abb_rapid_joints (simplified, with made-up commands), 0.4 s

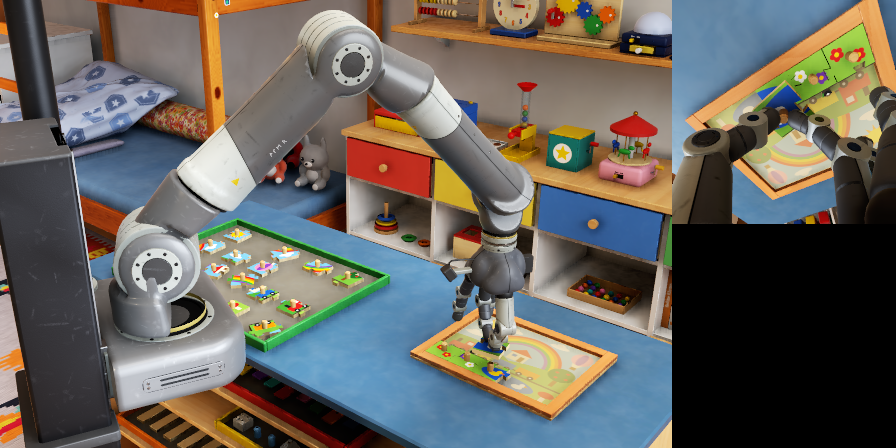R joints 13 40 12 98 -23 51 -88, 630 -26 86, 0 0 -100, 20 98 0, 6, tips 0 -16 175, 30 95 177, 0 13 178, -30 95 176. Torso joints 740. Base. Camera -130 -1078 845, 37 84 -39, 91 -40 -2
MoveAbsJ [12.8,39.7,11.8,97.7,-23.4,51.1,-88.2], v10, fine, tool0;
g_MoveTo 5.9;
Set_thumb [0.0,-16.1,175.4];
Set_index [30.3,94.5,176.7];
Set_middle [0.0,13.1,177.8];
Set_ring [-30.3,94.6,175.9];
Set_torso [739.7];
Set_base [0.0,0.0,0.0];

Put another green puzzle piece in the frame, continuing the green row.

MoveAbsJ [15.2,43.6,9.1,93.1,-21.9,51.1,-84.7], v150, fine, tool0;
g_MoveTo 0.0;
Set_thumb [0.0,-6.1,171.2];
Set_index [30.3,95.0,176.1];
Set_middle [0.0,-4.6,169.9];
Set_ring [-30.3,95.2,175.8];
